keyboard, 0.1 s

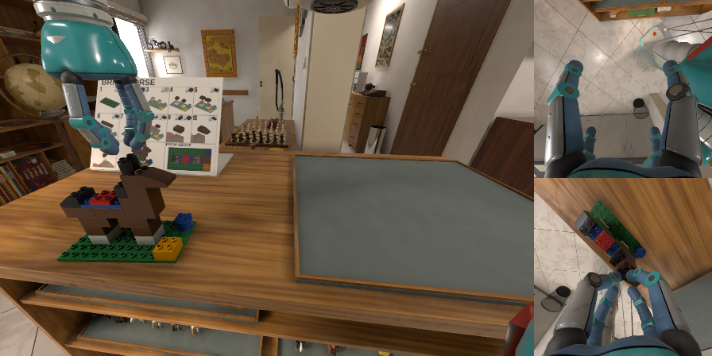R -201 76 256, -1 100 0, 100 1 -2, 17, tips 0 -12 124, 15 0 124, 0 19 123, -19 0 123. L -399 -215 -92, 1 100 0, 82 0 58, 126, tips 0 73 123, 73 0 123, 0 -73 123, -73 0 123. Base. Head -35 28. Camera 1093, 0 46 89, 100 0 0

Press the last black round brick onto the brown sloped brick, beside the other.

R> x10 thumb 0 2 0 index -2 0 0 middle 0 -1 0 ring 2 0 0
